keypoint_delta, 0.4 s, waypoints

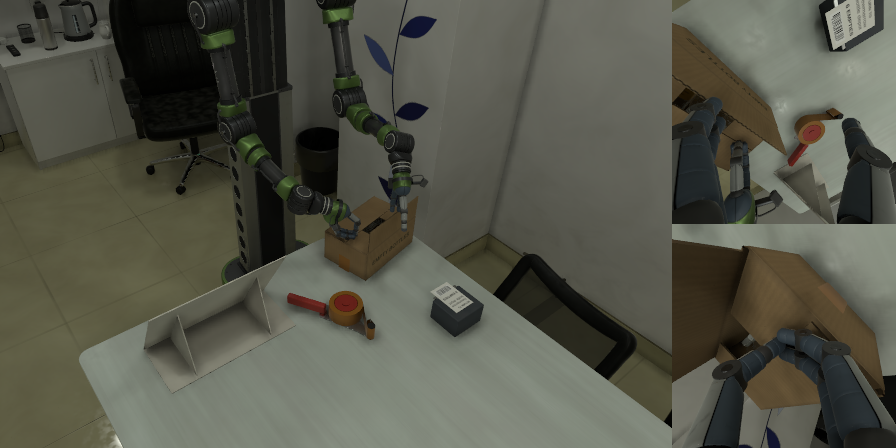R 86 1245 1512, 51 86 8, -86 52 -6, 0, tips 0 -7 145, 12 1 144, -12 0 144. L 231 1125 1456, 2 97 -24, 8 -24 -97, 126, tips 0 75 145, 12 -74 146, -12 -74 147. Base. Camera 2131, 1 62 78, 100 -2 0

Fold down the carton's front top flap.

R501508501500499500500499500t500502499i500504502m500502501 L496517504501501500500501500t500500500i500500500m500500500 B500500500
